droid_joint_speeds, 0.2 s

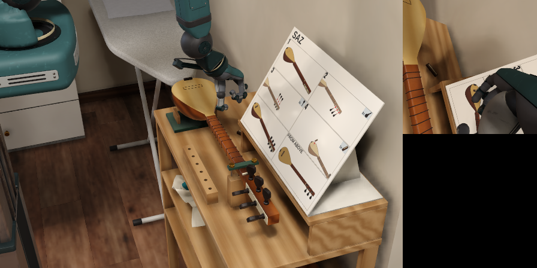R joints -17 61 114 -30 -21, 525 143 1003, 6 -21 -98, 83 56 -7, 25, tips 17 19 107, 16 75 108, 7 43 74. Torso joints 950. Base. Camera 167 -1076 1770, 18 81 -56, 97 -24 -3

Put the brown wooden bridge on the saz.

[-0.28, 0.21, -0.56, 0.44, 0.14, 0.82, 0.001, 0.006, 0.001, 0.002, -0.016, 0.000, 0.000, 0.000, 0.000, 0.000, 0.000, 0.000, 0.00]
